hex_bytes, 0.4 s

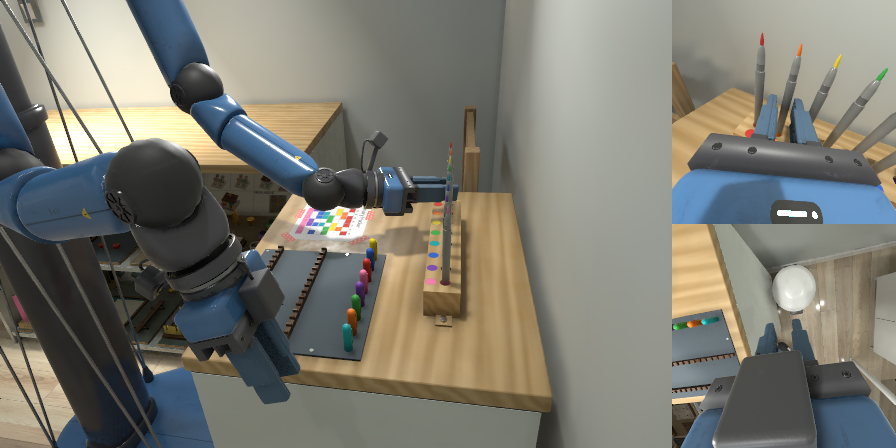R -89 360 351, 33 94 -7, -22 0 -97, 24. L 169 378 791, 99 12 9, 9 0 -100, 22. Base. Camera 1273, -4 48 88, 100 9 0

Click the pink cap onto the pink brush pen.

8305C082D800800800BE28547E85F17FE7FC7F3C52800800800
